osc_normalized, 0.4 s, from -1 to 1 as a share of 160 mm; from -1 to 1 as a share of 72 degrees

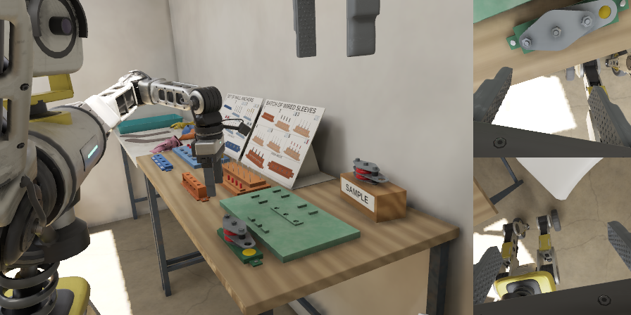R 398 -243 1310, 0 0 -100, 0 -100 0, 110. L 321 269 1002, 0 0 -100, -32 -95 0, 80. Base. Camera 246 -583 1308, 15 95 -27, 98 -18 -9

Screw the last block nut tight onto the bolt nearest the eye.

[0.000, 0.000, 0.000, 0.000, 0.000, 0.000, -1.00, -0.003, 0.016, 0.039, 0.000, 0.000, 0.000, -0.46, 0.000, 0.000, 0.000]
